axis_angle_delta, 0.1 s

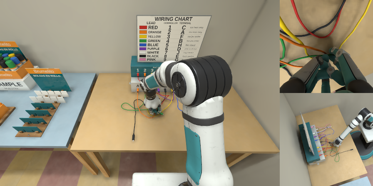R 542 89 862, 0 -22 -98, -95 -30 7, 17, tips 0 25 106, 21 -2 151, 9 9 146, 5 -11 124, 24 9 79. Base. Head 0 45. Camera 24 188 1557, 71 0 -71, 0 -100 0

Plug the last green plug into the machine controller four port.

position: 0.0 0.0 0.0; gripper: 2.8; thumb: 0.0 0.3 -0.7; index: 0.5 -0.6 0.0; middle: 0.2 0.7 0.0; ring: 0.7 -0.6 -1.2; little: -0.2 -0.2 1.3
